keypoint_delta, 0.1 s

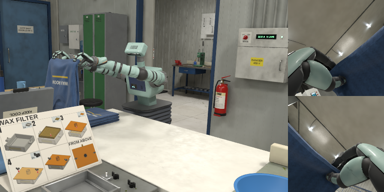R -597 136 1904, -60 43 -68, -28 -91 -32, 4, tips 13 32 104, 19 48 105, 3 49 105. L -421 136 1747, -60 43 -67, 28 90 32, 4, tips 14 -32 104, 17 -49 106, 4 -48 105. Base. Camera 1386, 1 19 98, 100 -3 0

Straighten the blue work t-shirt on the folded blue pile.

R499503499497491496500499500t502517493i498487495m500495498 L498503499498491495501499499t501484493i500514495m500506497 B500500500
